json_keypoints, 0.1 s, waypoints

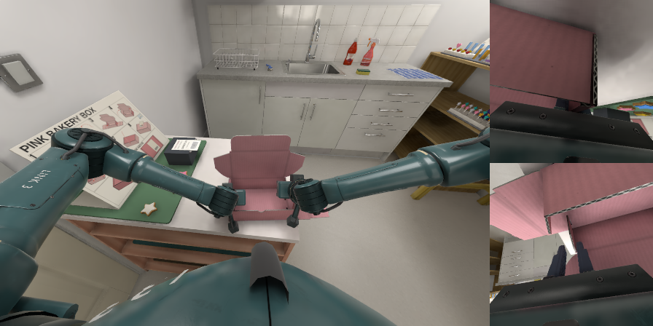R 484 -110 80, 69 3 -72, -5 100 -1, 21. L 460 98 29, 61 7 -79, -13 99 -1, 9. Base. Head 6 43. Camera 111 8 534, 72 7 -69, 10 -100 0
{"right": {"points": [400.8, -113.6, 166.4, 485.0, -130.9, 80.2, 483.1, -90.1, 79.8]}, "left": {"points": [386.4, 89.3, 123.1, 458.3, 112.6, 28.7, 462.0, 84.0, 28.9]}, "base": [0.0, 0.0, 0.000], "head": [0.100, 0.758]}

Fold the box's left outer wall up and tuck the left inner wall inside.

{"right": {"points": [406.2, -127.0, 187.9, 481.2, -142.7, 93.9, 480.0, -107.2, 93.7]}, "left": {"points": [386.9, 88.2, 122.2, 458.8, 111.1, 28.0, 462.2, 84.8, 27.9]}, "base": [0.1, -0.3, 0.000], "head": [0.088, 0.750]}
